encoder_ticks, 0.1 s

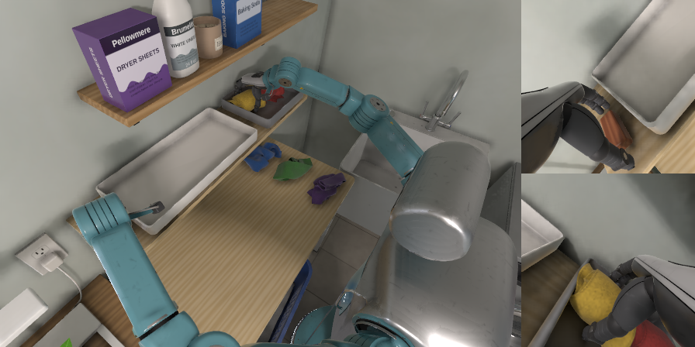R joints 115 27 -83 55 -115 66 -145, 737 -251 1203, 27 -2 -96, 96 -9 27, 71, tips 15 0 124, 21 86 125, 4 86 125. L joints 125 42 -96 58 96 -74 7, 649 341 1194, 0 0 -100, -99 17 0, 83, tips 15 2 125, 21 -96 125, 4 -96 126. Torso joints 282. Base. Camera 205 432 1787, 37 -55 -75, -81 -58 3
3356,2361,1103,2672,736,2795,401,71,15,0,124,21,86,125,4,86,125,3471,2523,953,2704,3143,1212,2124,83,15,2,125,21,-96,125,4,-96,126,282,0,0,2048

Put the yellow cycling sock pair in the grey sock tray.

3358,2362,1104,2674,736,2795,402,47,15,21,124,21,75,125,4,80,125,3471,2523,953,2703,3143,1212,2124,84,15,2,125,21,-96,125,4,-96,126,282,0,0,2048
